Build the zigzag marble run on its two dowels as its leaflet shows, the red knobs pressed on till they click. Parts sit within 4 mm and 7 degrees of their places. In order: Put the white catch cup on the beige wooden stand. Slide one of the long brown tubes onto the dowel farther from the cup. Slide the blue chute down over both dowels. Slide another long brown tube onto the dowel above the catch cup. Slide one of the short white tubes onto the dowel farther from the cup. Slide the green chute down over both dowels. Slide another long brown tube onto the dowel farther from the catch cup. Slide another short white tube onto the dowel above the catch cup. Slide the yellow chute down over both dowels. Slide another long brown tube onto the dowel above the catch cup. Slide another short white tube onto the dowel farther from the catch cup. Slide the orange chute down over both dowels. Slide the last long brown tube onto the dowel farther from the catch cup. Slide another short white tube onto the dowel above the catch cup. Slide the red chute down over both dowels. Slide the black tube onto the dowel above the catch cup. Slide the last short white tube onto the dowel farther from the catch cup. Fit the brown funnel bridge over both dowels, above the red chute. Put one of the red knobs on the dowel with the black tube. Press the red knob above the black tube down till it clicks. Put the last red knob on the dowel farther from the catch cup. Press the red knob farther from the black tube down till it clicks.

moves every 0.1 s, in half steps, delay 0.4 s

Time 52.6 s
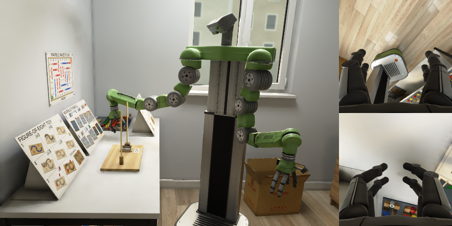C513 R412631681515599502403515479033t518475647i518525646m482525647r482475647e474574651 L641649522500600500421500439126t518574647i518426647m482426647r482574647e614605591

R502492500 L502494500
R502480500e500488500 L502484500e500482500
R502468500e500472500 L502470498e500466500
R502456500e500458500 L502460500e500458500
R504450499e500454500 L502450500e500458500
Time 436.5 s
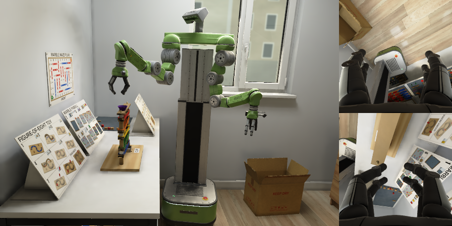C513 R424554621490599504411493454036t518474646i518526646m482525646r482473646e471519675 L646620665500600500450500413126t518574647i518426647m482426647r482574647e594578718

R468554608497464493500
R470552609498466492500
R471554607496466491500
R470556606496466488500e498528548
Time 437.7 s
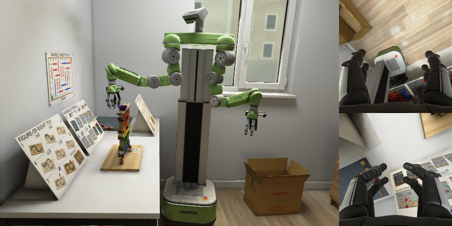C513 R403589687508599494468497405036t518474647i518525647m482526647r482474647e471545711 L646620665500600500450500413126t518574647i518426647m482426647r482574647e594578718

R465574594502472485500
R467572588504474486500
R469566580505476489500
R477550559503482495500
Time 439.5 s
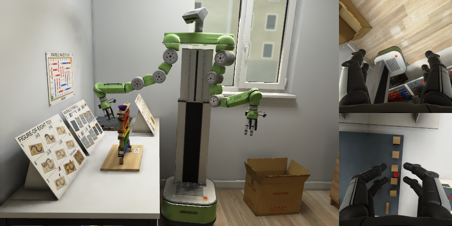C513 R388623730534594504512500401036t518474647i518525647m482526647r482474647e443550724 L646620665500600500450500414126t518574647i518426647m482426647r482574647e594578718

R501518498499504502500
R501530498499506502500
R501542498502508501500
R499546497
R501544498
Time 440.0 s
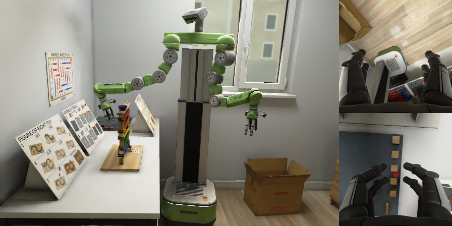C513 R388624729534594504511500401036t518474647i518525647m482526647r482474647e442550724 L646620665500600500450500413126t518574647i518426647m482426647r482574647e594578718

R502534501499500502500
R502526501
R502516501
R500508500
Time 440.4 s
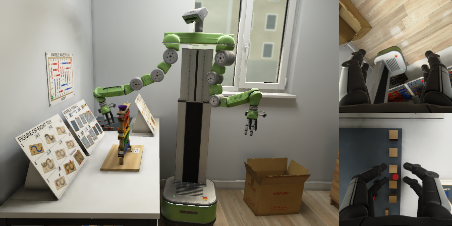C513 R388633729535594503507500400036t518474647i518525647m482526647r482474647e440551724 L646620665500600500450500413126t518574647i518426647m482426647r482574647e594578718

hold
hold
hold
Rm500490500r500509500
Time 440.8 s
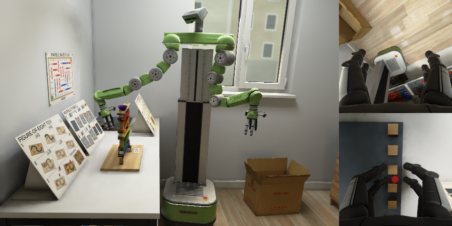C513 R388638729534594502507500400036t518474647i518525647m482526647r482474647e438551724 L646620665500600500450500413126t518574647i518426647m482426647r482574647e594578718

Rm500491501r500509501
Rm500490501r500509501
Rm500490500r500510500
Rm500492499r500508499
Rm500488497r500512498
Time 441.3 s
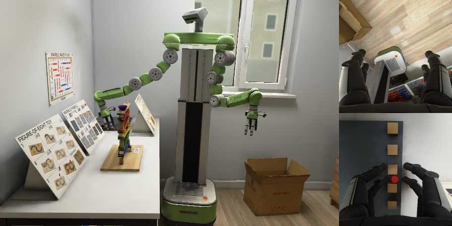C513 R388638729534594502507500400036t518474647i518525647m482522647r482478647e438551724 L646620665500600500450500413126t518574647i518426647m482426647r482574647e594578718

Rm500488496r500514496
hold
Rm500488496
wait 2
R504488500
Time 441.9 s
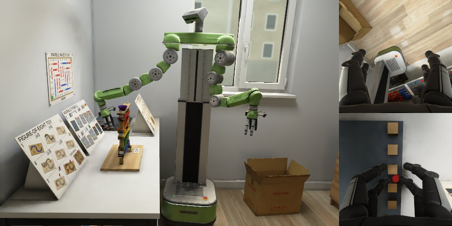C513 R388638729534594502507500400036t518474647i518525647m482516649r482485649e438551724 L646620665500600500450500413126t518574647i518426647m482426647r482574647e594578718

R506474499
R511454486
R517438468500502500500
R528426444500506500500
R536420423499508497500
R540420409499512497500
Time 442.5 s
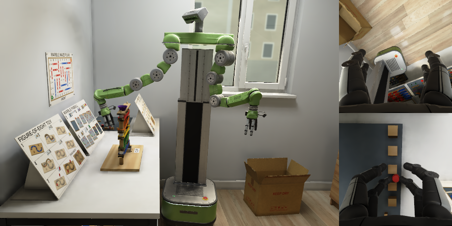C513 R388635728534594502507500400036t518474647i518525647m482516649r482485649e440552724 L646620665500600500450500413126t518574647i518426647m482426647r482574647e594578718

R539422404499514497500
R536422400499516497500
R534422399498518496500
R534422396498520496500
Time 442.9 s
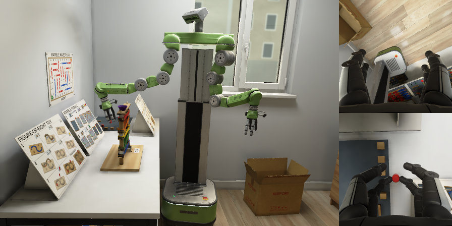C513 R394619715533594501502500400036t518474647i518525647m482516649r482485649e449552720 L646620665500600500450500413126t518574647i518426647m482426647r482574647e594578718

R532424395498520496500
R529424396499522497500e508452465
R528424398499522497500e505462465
R527422396499524497500e503462464 Le501504498
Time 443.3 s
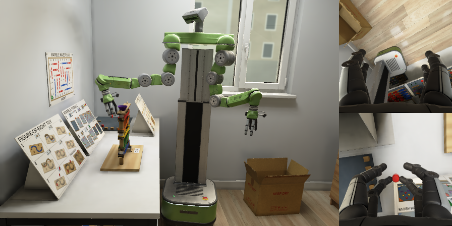C513 R401603694532595497490500400036t518474647i518525647m482516649r482485649e455543713 L646620665500600500450500414126t518574647i518426647m482426647r482574647e594578718

R525422395498524499500e500462462
R528422395498522499500e500466462
R529422396497520498500e499466460
R534426396497520498500e500468458
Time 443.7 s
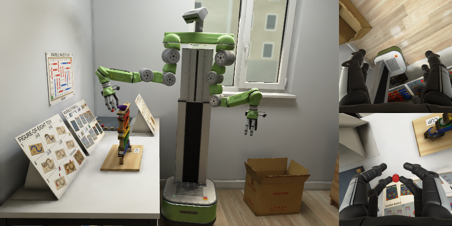C513 R407588672532594492475501403036t518474647i518525647m482516649r482485649e458533706 L646620665500600500450500413126t518574647i518426647m482426647r482574647e594577718

R540430398498516499500e504468455
R552436401498512499500e511474455
R565446404e519480455
R576462411
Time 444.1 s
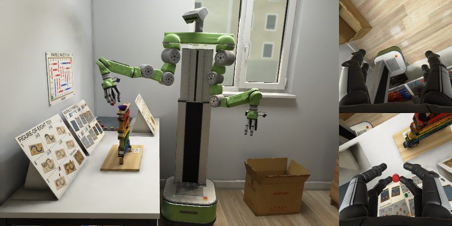C513 R412572650531594487460500408036t518474647i518525647m482516649r482485649e459526698 L646620664500600500450500413126t518574647i518426647m482426647r482574647e594578718

R579474422500496500500
R564486446500494500500
R542494470498496499500
R522498488
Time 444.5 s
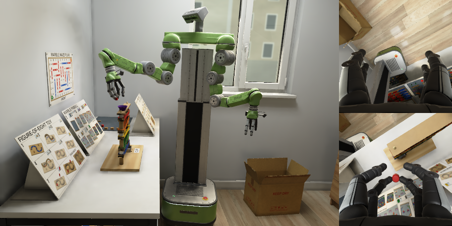C513 R423560629530594485454500411036t518474647i518525647m482516649r482485649e461520688 L646620664500600500450500413126t518574647i518426647m482426647r482574647e594578718

R509498496
hold
hold
hold
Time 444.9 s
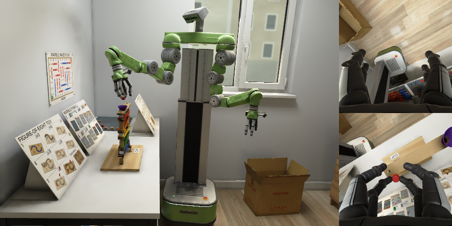C513 R435558618531594486456501410036t518474647i518525647m482516649r482485649e466518682 L646620664500600500450500414126t518574647i518426647m482426647r482574647e594578718

hold
hold
R502498504
hold
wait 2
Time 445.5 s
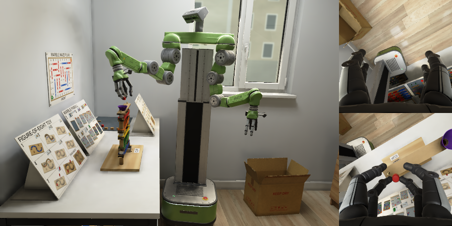C513 R436558617531594485456500410036t518474647i518525647m482516649r482485649e466518682 L646620664500600500450500413126t518574647i518426647m482426647r482574647e594578718

R506500509
R512502515500498500500e508514510
R518504521e513518513
R520504524
R516506519
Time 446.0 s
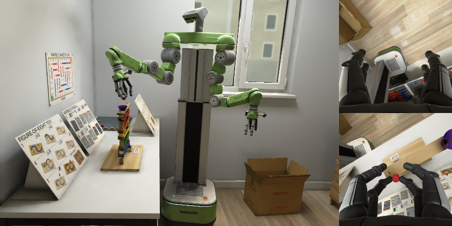C513 R436558618531594485456500410036t518474647i518525647m482516649r482485649e467518682 L646620665500600500450500413126t518574647i518426647m482426647r482574647e594578718

R509508512
hold
hold
R502498501
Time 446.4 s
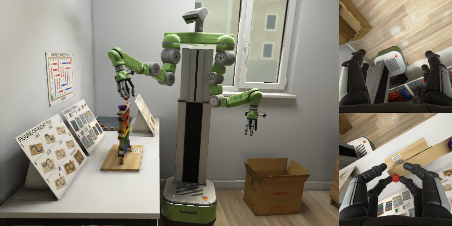C513 R439559622531594485457500410036t518474647i518525647m482516649r482485649e469521685 L646620665500600500450500413126t518574647i518426647m482426647r482574647e594578718

hold
hold
R502502504
R503504502
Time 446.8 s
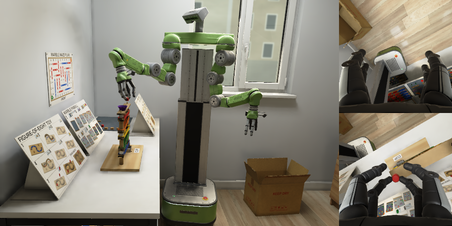C513 R440560622531594486457500410036t518474647i518525647m482516649r482485649e470522686 L646620664500600500450500413126t518574647i518426647m482426647r482574647e594578718

R502506501
R502508501
R501510503
R501508503499502502500
R501506503
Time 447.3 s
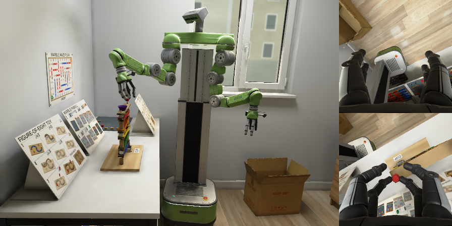C513 R440560623531594486457500410036t518474647i518525647m482516649r482485649e470522687 L646620665500600500450500413126t518574647i518426647m482426647r482574647e594578718

R503506502
hold
hold
hold
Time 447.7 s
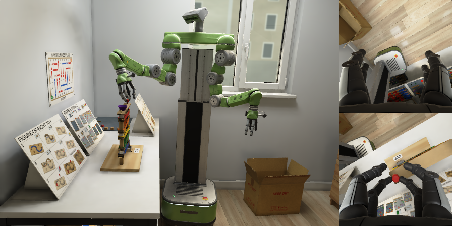C513 R440562622531594485457500410036t518474647i518525647m482516649r482485649e471524687 L646620664500600500450500413126t518574647i518426647m482426647r482574647e594578718

Rt500502500i500499500m500511500r500489500
Rm500510500r500491499
Rm500510499
Rr500493499
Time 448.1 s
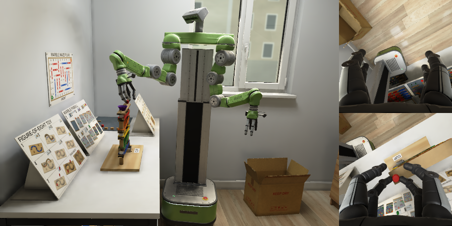C513 R440563622530594485456500410036t518474647i518525647m482516649r482485649e471525687 L646620664500600500450500413126t518574647i518426647m482426647r482574647e594578718

Rm500501499r500497499
Rm500499499r500499499
Rm500498499
hold
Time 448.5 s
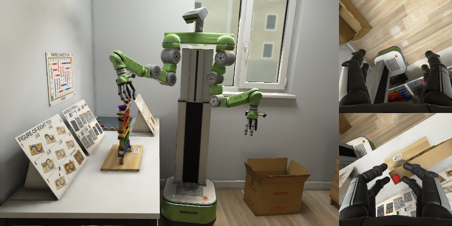C513 R440563622530594485456500410033t518476647i518525647m482525649r482478648e471525687 L646620665500600500450500413126t518574647i518426647m482426647r482574647e594578718

hold
R502488501t500506500i500495500m500494500r500505500
R503480499
R503482499t500506500i500495500m500494500r500505500
R502490501t500506500i500495500m500494500r500505500
Rt500506500i500495500m500494500r500505500
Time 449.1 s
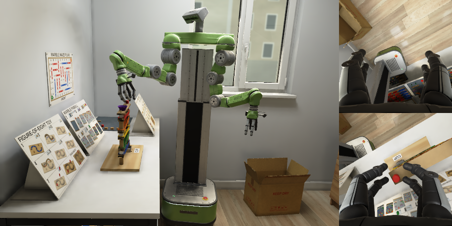C513 R440563622530594485456500410033t518476647i518524647m482524647r482475647e471525687 L646620664500600500450500413126t518574647i518426647m482426647r482574647e594578718

Rt500506500i500495500m500494500r500505500
Rt500506500i500495500m500494500r500505500
Rt500506500i500495500m500494500r500505500
Rt500506500i500495500m500494500r500506500
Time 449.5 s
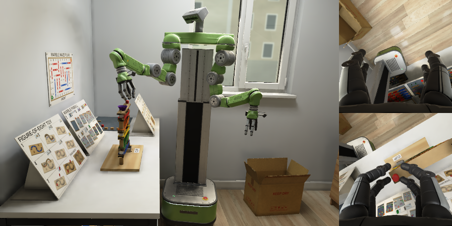C513 R440560622530594485456500410018t518484647i518518647m482517647r482482647e471523687 L646620664500600500450500413126t518574647i518426647m482426647r482574647e594578718

Rt500505500i500495500m500494500r500506500
Ri500495500m500495500r500506500
Ri500495500r500506500
Rt500504498i500495498m500494497r500505498
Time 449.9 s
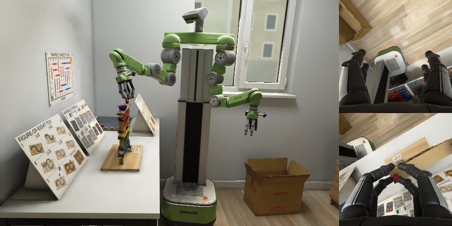C513 R440560622530594485456500410004t518492647i518512647m482510647r482488647e471523687 L646620664500600500450500413126t518574647i518426647m482426647r482574647e594578718

Rt500510495i500485493m500484492r500515493
Rt500506497i500492496m500490496r500508496
Rt500504499i500495498m500494498r500505498
R502502501t500503498
R502508501i500496498m500495497r500504497
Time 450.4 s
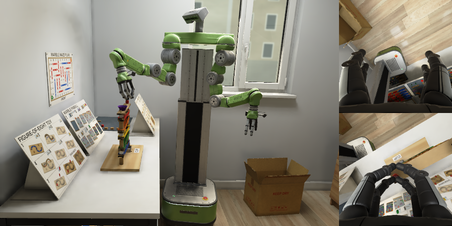C513 R440560622530594485456500410000t518496647i518508647m482505647r482493647e471523687 L646620664500600500450500413126t518574647i518426647m482426647r482574647e594578718

R502510501t500502498r500504497
R501514503t500503498r500505497
R501518503r500505498
R502522501503500499500
R503524502
R503528502
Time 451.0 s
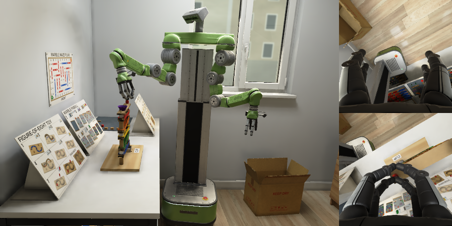C513 R440561622530594485456499410000t518495646i518508647m482505646r482492646e471523686 L646620665500600500450500413126t518574647i518426647m482426647r482574647e594578718

R497500501501500498500
R499500502
R498502499499500497500
R501502503
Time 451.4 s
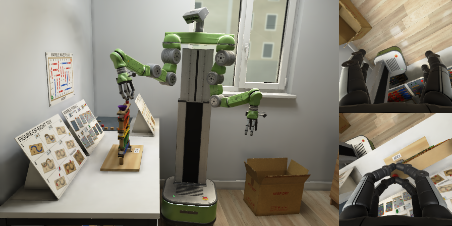C513 R440561622529595485457499410000t518495646i518508646m482505645r482492645e471524686 L646620665500600500450500414126t518574647i518426647m482426647r482574647e594578718

hold
Rm500496498
R502500504499500497500t500501499i500497499m500497499r500503499
R502492504t500493500i500505500m500506500r500495500
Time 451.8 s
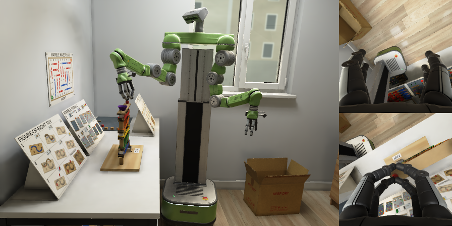C513 R440561622529595486457500410000t518495646i518508646m482504646r482492646e471523686 L646620664500600500450500413126t518574647i518426647m482426647r482574647e594578718

R497484508499502497500t500482501i500515501m500517501r500484501
R486480515499506497500t500479501i500519501m500522501r500480501e490492505
R470490529497514493500t500485500i500515500e484502514
R451512545495522490500m500509500r500492500e478516528
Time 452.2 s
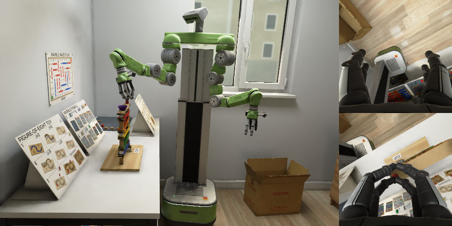C513 R440561622530594486457500410000t518495646i518508646m482505646r482493646e471523686 L646620665500600500450500413126t518574647i518426647m482426647r482574647e594578718

R437530560491528488500r500498500e476532539 Le501500498
R433544569490532489500i500501500
R436548573492534490500t500501500
R441550579494536491500m500499500r500501500
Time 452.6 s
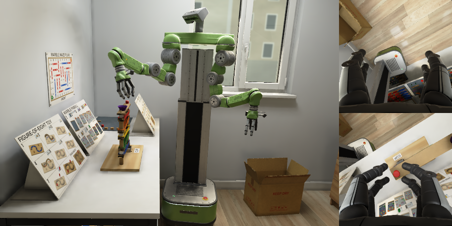C513 R437559625532593483452500412034t518474647i518524647m482524647r482475647e469522688 L646620664500600500450500413126t518574647i518426647m482426647r482574647e594578718

R446550579493536493500i500499500
R450550584492536495500
R451550587493536496500
R454550589495536497500
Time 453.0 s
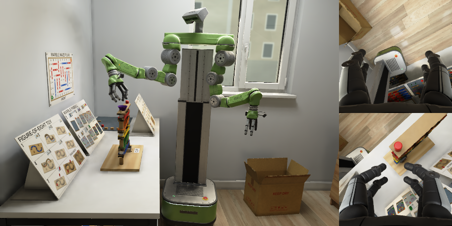C513 R423567638534589470434500425038t518473646i518527647m482527647r482473647e465530697 L646620665500600500450500413126t518574647i518426647m482426647r482574647e594578718

R456552593497538498500
R456552597498538499500
R457552600500536500500
R457552603502536501500
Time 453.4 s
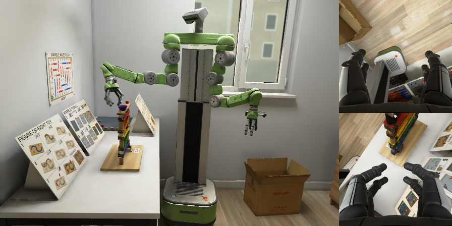C513 R412578655529585457417500445037t518474646i518526647m482526647r482474647e465539708 L646620664500600500450500413126t518574647i518426647m482426647r482574647e594578718

R457552603503536502500
R458554606503536502500
R456552605505534503500
R455550606508532503500e487526532 Le500498500
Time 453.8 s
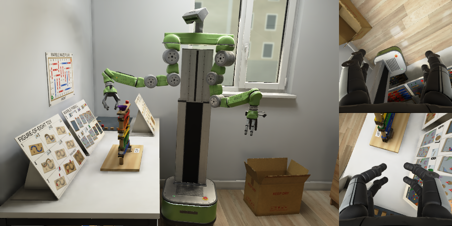C513 R401589675518584448405501469037t518474646i518526647m482526647r482474647e466546717 L646620665500600500450500413126t518574647i518426647m482426647r482574647e594578718

R453548605509530501500
R452548604511528502500
R448548602512526500500
R446546603512524500500
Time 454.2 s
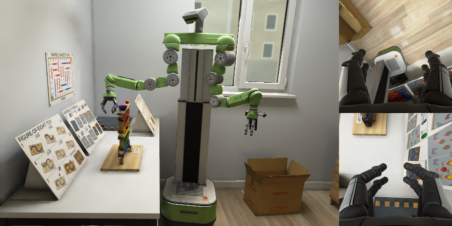C513 R392601697504585447400501495037t518474646i518526647m482526647r482474647e466551724 L646620665500600500450500413126t518574647i518426647m482426647r482574647e594578718

R445544600512522500500
R445542596514518500500
R452536581513514498500
R465524556509510501500
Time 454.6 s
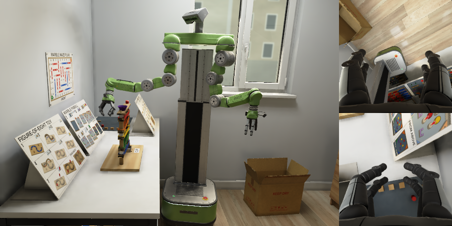C513 R381611719494588453401501515037t518474646i518526647m482526647r482474647e460554732 L646620665500600500450500413126t518574647i518426647m482426647r482574647e594578718

R478514531506506501500
R490504513506504501500
R497500505
R500498500502500501500
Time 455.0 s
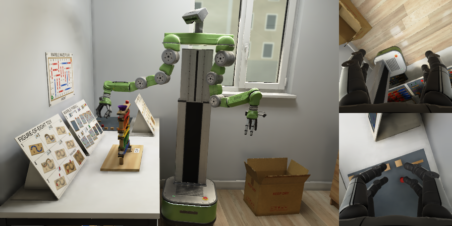C513 R370621739490591460404502528037t518474646i518526647m482526647r482474647e448550740 L646620665500600500450500413126t518574647i518426647m482426647r482574647e594578718

hold
hold
hold
hold
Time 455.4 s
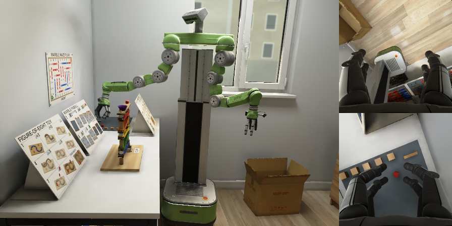C513 R367623744489592463405501531037t518474646i518526647m482526647r482474647e445549742 L646620665500600500450500413126t518574647i518426647m482426647r482574647e594578718

hold
R502498497
hold
hold
hold
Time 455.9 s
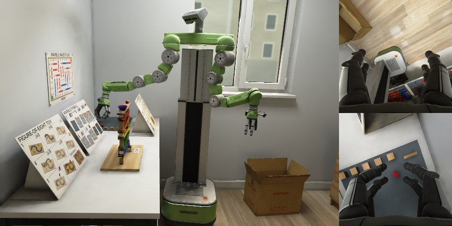C513 R366623744489592463405500531037t518474646i518526647m482526647r482474647e445549742 L646620665500600500450500414126t518574647i518426647m482426647r482574647e594578718

R503506499
R503516499
R502530497
R501540498502500501500
R501544498
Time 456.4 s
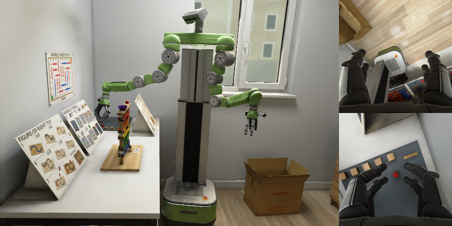C513 R366623743489592464405500531037t518474646i518526647m482526647r482474647e445549742 L646620665500600500450500413126t518574647i518426647m482426647r482574647e594578718

R501542498
R501532498
R502524501
R502514501
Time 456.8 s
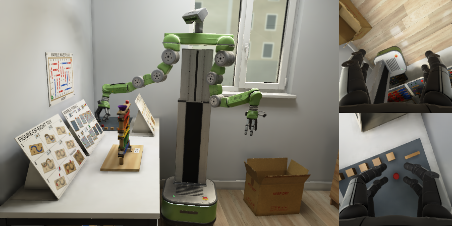C513 R366629743489592464405500531037t518474646i518526647m482526647r482474647e444550742 L646620665500600500450500413126t518574647i518426647m482426647r482574647e594578718

R502508501
hold
hold
hold
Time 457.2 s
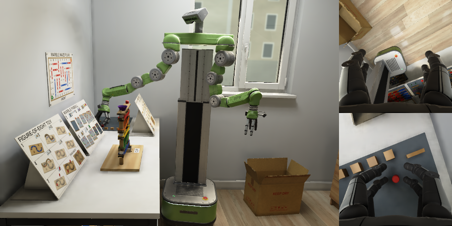C513 R366637743489593464405500531037t518474646i518526647m482526647r482474647e441550743 L646620665500600500450500413126t518574647i518426647m482426647r482574647e594578718

R503498499
hold
Rm500492500r500508500
Rm500491501r500510501
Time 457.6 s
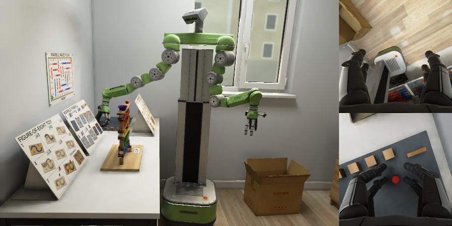C513 R366638743488593464405500531037t518474646i518526647m482526647r482474647e441550743 L646620665500600500450500413126t518574647i518426647m482426647r482574647e594578718

Rm500490501r500510501
Rm500489499r500511499
Rm500491499
Rm500488498r500511498
Rm500487497r500513497
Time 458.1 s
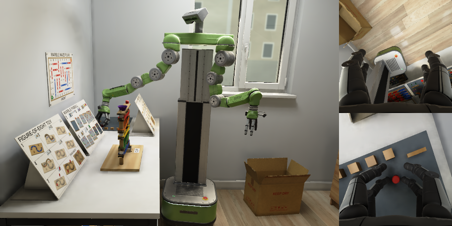C513 R366638743488593464405500531037t518474646i518526647m482520648r482481648e441550743 L646620665500600500450500413126t518574647i518426647m482426647r482574647e594578718

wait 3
R501490498
R502476497
R507456485
R513440468500498500500
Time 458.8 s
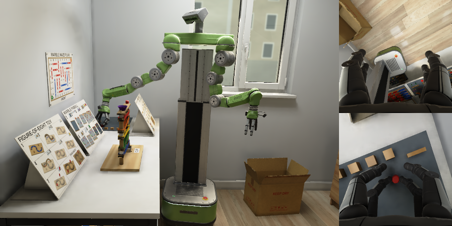C513 R366638743488593464405500531037t518474646i518526647m482515649r482484649e441550743 L646620665500600500450500413126t518574647i518426647m482426647r482574647e594578718

R523430441501496498500
R530428417501494498500
R536428405498492499500e547510454
R536428400498492499500e544508456
